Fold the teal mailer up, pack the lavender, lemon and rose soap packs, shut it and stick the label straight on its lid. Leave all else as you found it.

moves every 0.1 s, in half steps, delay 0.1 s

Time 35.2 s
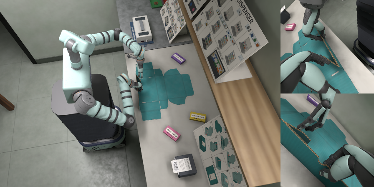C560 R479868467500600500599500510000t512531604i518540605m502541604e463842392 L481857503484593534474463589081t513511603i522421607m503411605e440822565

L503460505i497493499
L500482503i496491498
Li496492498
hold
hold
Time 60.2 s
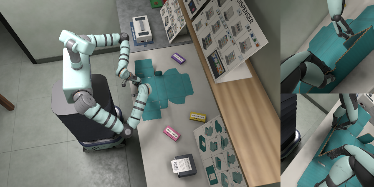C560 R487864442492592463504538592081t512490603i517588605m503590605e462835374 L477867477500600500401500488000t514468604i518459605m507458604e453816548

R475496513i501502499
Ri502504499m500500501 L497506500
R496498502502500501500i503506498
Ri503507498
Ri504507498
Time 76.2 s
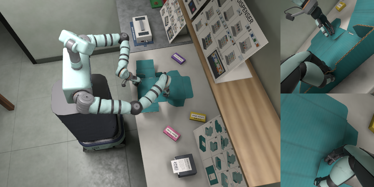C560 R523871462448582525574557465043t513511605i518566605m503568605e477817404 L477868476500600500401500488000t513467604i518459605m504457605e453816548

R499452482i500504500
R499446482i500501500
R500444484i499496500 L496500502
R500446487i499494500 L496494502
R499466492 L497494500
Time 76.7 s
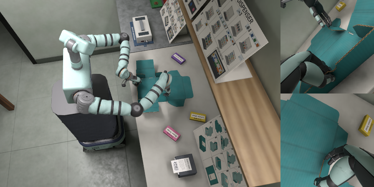C560 R523859457448582525574557465047t513511605i518573605m503568605e478811399 L477867476500600500401500488000t513467604i518459605m504457605e453816548

hold
hold
hold
hold
hold
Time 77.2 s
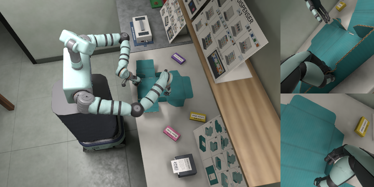C560 R524855456448582525574558465044t513511605i518568605m503568605e479809397 L477867477500600500401500487000t513467604i518459605m504457605e453816548

hold
Li495527482
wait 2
R498496496506476492500i500498500m500499500 Lt502482493i497515493m500503499
R499496492511452486500t501509499i500494500m500497500e492528481 Lt499500500i499500500m500501500
R499496492514444485500t500502500i500498500m500498500 Lt500501500i500499500m500499500
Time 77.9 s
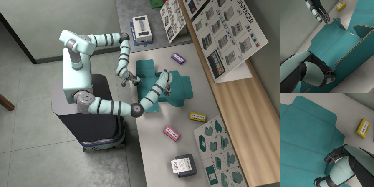C560 R524855456448582522578557472044t513511605i518568605m503568605e478810396 L477867477500600500401500487000t513468604i519459605m504457605e453816548

R499496492515444484500t500507499i500495499m500497499 L497492500t500501499i500498500m500498499
R499496492515444484500t501518496i500487498m500492499 L497468500t501501499i500498500m500497499
R498494493514444485500t500503500i500498500m500499500 L498444499t500501499i500496500m500497500
R498494493514444485500t500495501i500503501m500500501 L501442498500506500500t500507500i501485500m500492501
R499496492515444484500i500507501 L502450497500518500500t500513500i500477498m500487501
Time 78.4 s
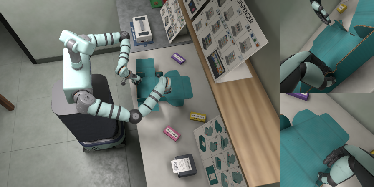C560 R524855453453588506586544525021t513525603i518557604m503561604e475817389 L477861477500600500401500488004t513472604i518458605m503454604e454811548

R499496492515444484500 L507468495500534500500t500517500i499479499m500485500
R499496492514444485500 L509486495500546500500t500517500i499481499m500484500
R499496492512444484500 L512498494500554500500t500517500i500484500m500482500
R497496490512444484500 L513502493498560499500t500517500i500483500m500480500
R497496490514446485500 L513504493498562499500t500517499i500483500m500480500
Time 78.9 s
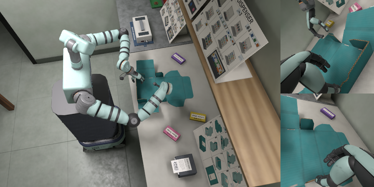C560 R525855450467594497564525572035t513516605i518564605m503563605e473822386 L480854475500600501403499523049t513493604i518430605m503432605e451810555

R497494490515444484500 L513504493498562499500t500512499i500487499m500484500
R497496490515444484500 L515504491499562502500t500507499i500493499
R497496490514444485500 L515504491499560502500
R499496489512444484500 L513504493498560499500
R500496490512448484500 L513504493498562499500
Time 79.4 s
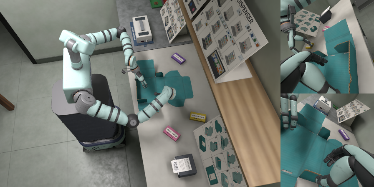C560 R525854448483599497519506598035t513516605i518564605m503563605e472825386 L484856473500600501432499573081t513511603i518412605m503410606e447812561

R497496495507468491500 L515502491499562502500
R496496499 L513502493500556500500
L507500495498534499500
L500498497498512499500
hold
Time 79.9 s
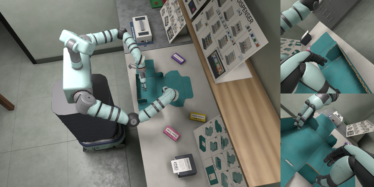C560 R526854446491600500494500600035t513516605i518564605m503563605e472825388 L488857471500600500476500597081t513511603i518411604m503410606e449812558

L496498502
R497500500t500504500i500497500m500497500 L497502500
R498516499t500506500i500495500m500495500 L497524500
R498530499t500506500i500495500m500495500 L497546500
R497536500t500505500i500495500m500495500 L497554500
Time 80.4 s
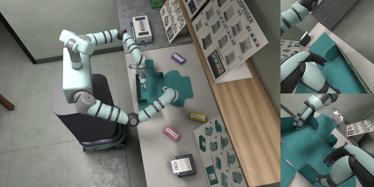C560 R526856446491600499494500600030t513518605i518561605m503561605e472826388 L488860471500600500477500597081t513511603i518411604m503410606e449814557

R497538500t500505500i500495500m500495500 L497552500
R496538499t500504500i500495500m500495500 L497546500
R496534499500500500500t500504500i500495500m500495500 L499540502
R497520500t500505500i500495500m500495500 L498532499
Ri500495500m500494500 L498524499
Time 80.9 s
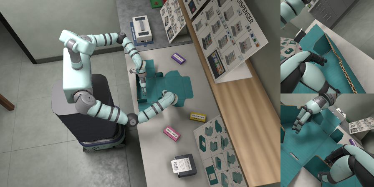C560 R526867446491600499494500600016t513525605i517554605m503553605e470830390 L488874471500600500477500597081t513511603i518411604m503410606e446822556

R497496500t499505500i500495500m500494500 L497518500
Rt499505500i500494500m500494500 L496518502
Rt500505500i500494500m500494500
Rt500505500i500494500 Lm501501501
Rt501504499i500497499m500498499 L500514500
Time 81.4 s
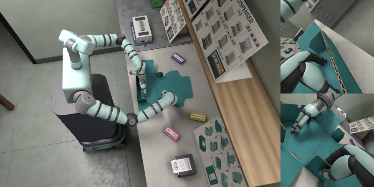C560 R525868447491600499494500600001t512532605i518546606m503545606e470831390 L488877471501600498477503597081t512511603i518411604m503409604e445825555

Rt501511496i500494497m501497498
Rt502518492i499490495m501494496 Lm501501502
Rt502519491i499489494
Rt502519492i499488495m500492496
Lt500498501
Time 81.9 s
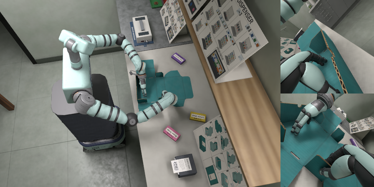C560 R526868447491600499494500600000t513534604i518544605m504544605e470831390 L488877470502600497477503597081t513512603i518411604m504410604e445826555

hold
Lm500501502
R500496497
hold
R501496498 Lm500501502
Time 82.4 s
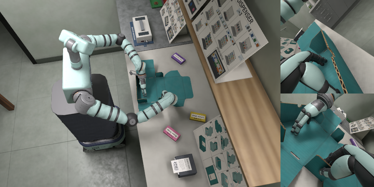C560 R526868446491600499494500600000t513533605i520543605m503544605e470831390 L488877470502600497477503597081t513511603i518411604m504410605e445826555

hold
Lt500498501
hold
R496492499501500496500
R487486497501500488500
R480482497500500484500 Lt500498501
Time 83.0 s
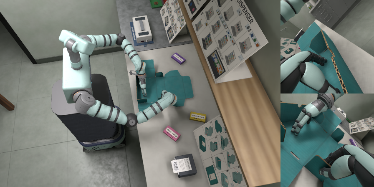C560 R525867446494600500495500600000t513533605i520543605m503544605e469831389 L488877470502600497477503597081t513511603i518411604m504410605e445826555

R475482496501500483500e480524474
R473486499502500484500
R471488498502500484500 L498516503508500503500m499502502
R471490498501498483500t503520491i496488494 L498516503
R470492499501498483500
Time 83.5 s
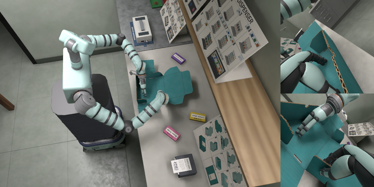C560 R519865446511599501495500600000t512533605i520543605m503543605e463838381 L488877470501600497477503597081t513510603i518411604m505409605e445825555

R467494500501500486500 Lm498503502
R467496500502500484500i503490496m501494497
R470500499501500483500 Lm497505502
R470502499501500483500
R470506499502498484500t505520492i499488495 Lm496505502
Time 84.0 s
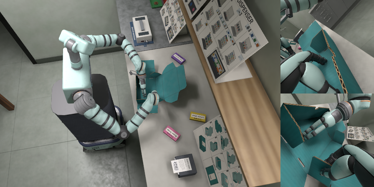C560 R512864445529596501495500600000t511533604i518544605m504543605e455844374 L488877470501600497477503597081t513510603i518411604m505408605e445826555

R470510499502498484500 Lm496506502
R472512501500500484500 Lt500499500
R473516499500500484500 Lm496507502
R476518499501500483500
R477520500501500483500t507520491 Lm496507502
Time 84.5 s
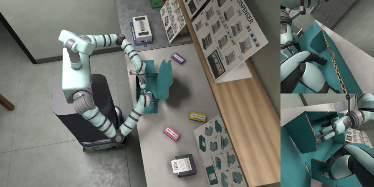C560 R506867445545589503495500600000t510533604i515544605m504543605e446851370 L487877470501600497478503597081t512510603i518411604m504408605e445826555

R482518501501500488500 Lm496508502
R490512500
Lt501499500m496508502
hold
Lm496509502
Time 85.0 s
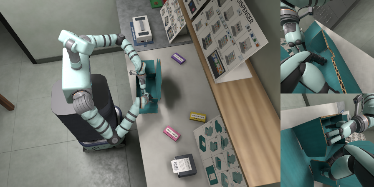C560 R503869445552585503495499600000t511534604i515544605m504543605e439855369 L487877470501600497478503597081t512511603i518411604m504409605e445826555

Lt502498501
Lt502497501
Lt502496501m496510502
Lt502495501
Lt502495501m495510502
Lt502495501
Lt502495501m495511503
Lt502495501m496512503
hold
L502516504t502497500
Lm496513502
Ri502487494
hold
Lt501498500
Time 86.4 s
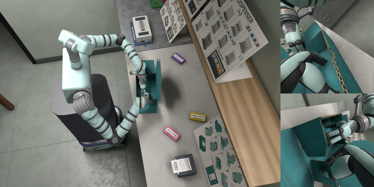C560 R503869445552585503495499600000t512534604i517544605m504543605e439855369 L487877470501600498478502598081t514509603i518411604m503410605e446825555

Ri499488495
hold
Lm497512503
Lt500497501
Lm498512503
hold
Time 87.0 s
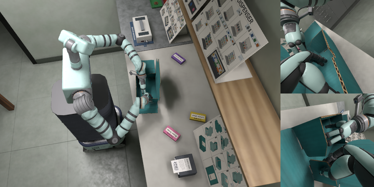C560 R503869445552585503495499600000t513533604i521543606m504543605e439855369 L487877470501600497478503597081t514509603i518411604m503411605e446826555

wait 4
Lt499497500m498511502
Rt506524489i496486493 L501512506t499490503i500503501m499509501
Rt508534480i495479488m500490495 L501488506t499485502i500508501m500510500
R502502501498498503500t508536477i496477486m500488494 L501460506t499483502i500511501m501512500
Rt509536477i500476485 L499438502t500489500i500512500m501510500
L498432503t500493500i500511500m501512500
Rm500488493 L498436516498498499500t500500499i500510500m500510500
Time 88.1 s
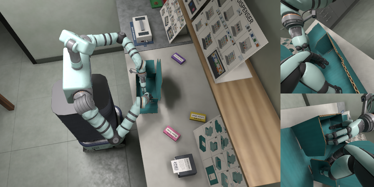C560 R503869445551586503494500600000t513534604i518544605m504543605e440854369 L488870471500600500477500597058t513493605i518423606m503422605e447820556

L498444532492496497500t500499500i500504500m500505500
R497504500 L498456557488492496500t500501500i500500499
L501462580484488495500t501485498i500509499m500505499
L501468592481488492500t500499500i500502500m500501500
L500470597482488491500t500493499i500506500m500503499
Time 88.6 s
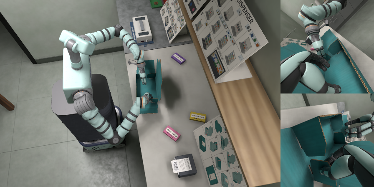C560 R503869445551586503494500600000t513534604i517544605m504543605e440854369 L488856483504600492471509595044t513489605i518432605m503432605e440814569

L500472597482486491500t499505500i500497500m500499500
L502472595481486492500
L500476597479486491500
L500484597479486491500
L499500596479484491500
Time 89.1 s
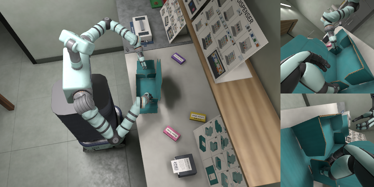C560 R503869445551586503494500600000t513534604i517544605m504543605e440854369 L489848509516595474461530587043t512488604i518433605m503433605e418812586

L497516594477484490500
L495530590476484489500
L496540583477484490500
L497544566482486491500
L497546546488490493500
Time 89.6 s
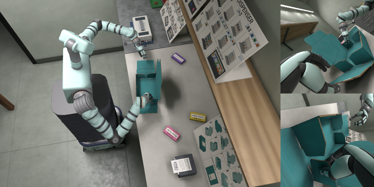C560 R503869445551586503494500600000t513534604i517544605m504543605e440854369 L489853534529586458453551572043t512488604i518432605m503433605e397822590

L498546522492494497500
L499546504
L498546496
L499542494
L498526496
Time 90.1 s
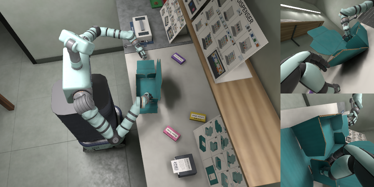C560 R503869445551586503494500600000t513534604i517544605m504543605e440854369 L489866540534582453452558566043t512488604i518432605m503433605e393834585

hold
hold
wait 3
L500496497
hold
hold
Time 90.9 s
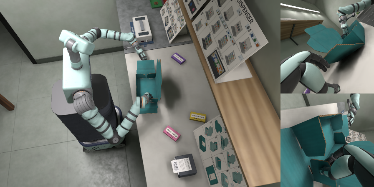C560 R503869445551586503494500600000t513534604i517544605m504543605e440854369 L489869540534582454451557566043t512488604i518432605m503433605e393836584

Rt507535478i498476486m501489494
hold
L498496496
R497506498500500500500m503491496 L501488483500504500500
R497506498500500497500 L503482467500508500500
R497506498500500497500 L502478461500510500500
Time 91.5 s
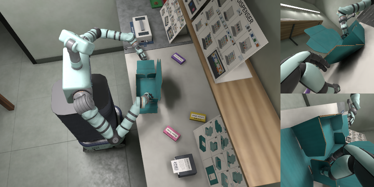C560 R503869445551586503494500600000t512534604i518544605m501543605e439855369 L489869538534582453452558566043t512488604i518432605m503433605e394836584

Rm502489494 L504474462500512500500
L507474465500514500500
L507474465500514500500
Rm503491495 L508474463500518500500e539490495
L510478462500522500500e547490491
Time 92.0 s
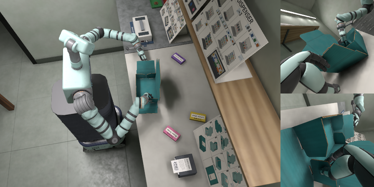C560 R503869445553585503494500600000t512534604i518544605m501543605e438855369 L491863528528582450460557571043t512488604i518432605m503433605e401834583

L510480462500524500500
Rt507535478m502489494 L511482460500524500500
L509486459500526500500m500499500
L509488459500526500500
L509490459500528500500
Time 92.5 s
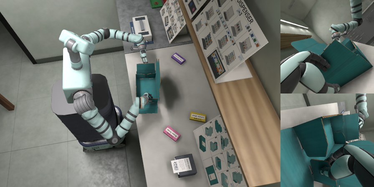C560 R503869445553585503494500600000t513534604i518544605m503543605e438855369 L493858517515582444478558579043t512489604i518432605m503433605e414833579

L508494461501528498500
L503496474503516500500
hold
L498498499500500500500
hold
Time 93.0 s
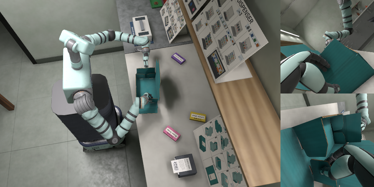C560 R503869445553585504494500600000t513534604i518544605m503543605e438855369 L495857510505582443493557582044t512489604i518432605m503433605e424833574

hold
R498506499500500497500 L498484499500502500500e503508492
R496506499499500492500 L500472497m500499501e506510489
L498482486500502500500e507508488
L499498476500502500500
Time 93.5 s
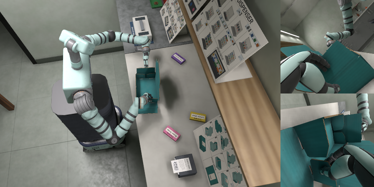C560 R503870445556583503494500600000t513534604i518544605m503543605e437856369 L495855510505582443493558582044t512489604i518432605m503432605e424834573

R498504499 L498506473500502500500
L498512470500502500500
L496514469503502500500
L495516471506502499500
L495520473507500501500i500499501m500499500
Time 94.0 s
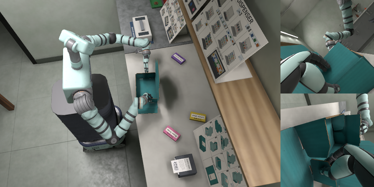C560 R502870445557582503494500600000t513534604i518544605m503543605e436856369 L495857503503582443495557582044t512489604i518433605m503432606e426836569

L497522475510500500500
L496524476516500500500
L498526480524500501500
L498526483536500503500
L500526484546500503500
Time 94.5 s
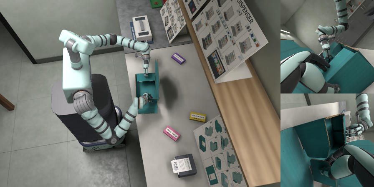C560 R502870445557582503494500600000t513534604i518544605m503543605e436856369 L494864497503589454495546589045t512489604i518432606m503432605e428837567

L499526489550500504500i500501499
L501524493549500503500
L500514497530500501500m500501500
Rm502488493 L498502499510500500500
Lm500502499
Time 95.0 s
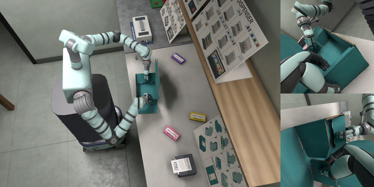C560 R502870445557582503494500600000t513534604i518544605m503543605e436856369 L494871495500600492494508599045t512489604i518432605m503431605e437828565

hold
hold
L502502497508502499500t500496500m501500500
L505508497516504500500t500495500
L504512498517502501500t500499500
